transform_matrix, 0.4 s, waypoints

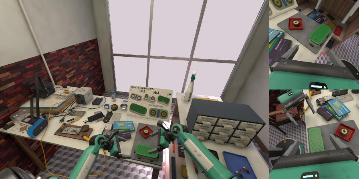R 587 164 142, -18 66 -73, 97 26 0, 110. L 512 301 95, 54 -54 -65, -71 -70 -1, 110. Base. Camera 135 44 812, 76 40 -52, 46 -89 0
right matrix: -0.185 0.966 -0.178 0.587 0.706 0.257 0.660 0.164 0.683 -0.004 -0.730 0.142; gripper: 0.110
left matrix: 0.453 -0.712 0.536 0.512 -0.467 -0.702 -0.538 0.301 0.760 -0.007 -0.650 0.095; gripper: 0.110
base: 0.000 0.000 0.000

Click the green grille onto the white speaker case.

done
